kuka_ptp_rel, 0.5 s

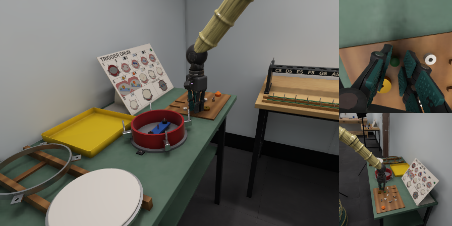R joints 139 7 -5 99 -3 -38 -67, 768 -322 27, 1 0 -100, 88 -47 0, 22. Torso joints 527. Base. Camera 490 482 417, 41 -80 -44, -90 -43 -6

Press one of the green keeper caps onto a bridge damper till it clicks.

PTP_REL {A1 -0.59, A2 0.10, A3 0.05, A4 -0.13, A5 -0.07, A6 0.37, A7 0.01}
GRIP(0.4)
